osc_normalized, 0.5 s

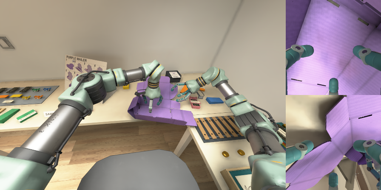R 583 -308 84, 18 68 -71, -43 71 56, 75, tips 0 -46 146, 40 23 147, -39 22 147. L 517 -117 75, 0 0 -100, 75 66 0, 74, tips 0 45 147, 39 -22 147, -39 -22 146. Base. Head -7 40. Camera 111 -13 514, 76 -9 -65, -12 -99 0

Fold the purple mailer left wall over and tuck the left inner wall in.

[-0.002, -0.097, -0.013, 0.000, 0.000, 0.000, -0.04, 0.000, 0.000, 0.000, 0.000, 0.000, 0.000, 0.000, 0.000, 0.000, -0.049, -0.183, -0.155, 0.000, -0.003, 0.041, -0.04, 0.000, 0.000, 0.000, 0.000, 0.000, 0.000, 0.000, 0.000, 0.000, 0.000, 0.000, 0.000, 0.000, 0.000]
